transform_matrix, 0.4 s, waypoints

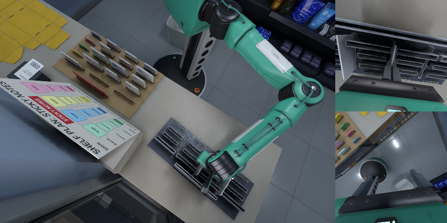R 378 -439 340, 0 0 -100, 0 -100 0, 110. L 404 705 69, 0 0 -100, 33 -94 0, 3. Base. Camera 591 595 795, -23 -24 -94, -86 51 8
right matrix: 1.000 0.001 -0.002 0.378 0.001 -1.000 0.005 -0.439 -0.002 -0.005 -1.000 0.340; gripper: 0.110
left matrix: 0.943 0.334 -0.001 0.404 0.334 -0.943 -0.002 0.705 -0.001 0.001 -1.000 0.069; gripper: 0.003
base: 0.000 0.000 0.000

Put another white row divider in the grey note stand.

right matrix: 1.000 0.001 -0.002 0.377 0.001 -1.000 0.006 -0.439 -0.002 -0.006 -1.000 0.340
left matrix: 0.943 0.334 -0.002 0.405 0.334 -0.943 -0.002 0.705 -0.002 0.001 -1.000 0.069; gripper: 0.018
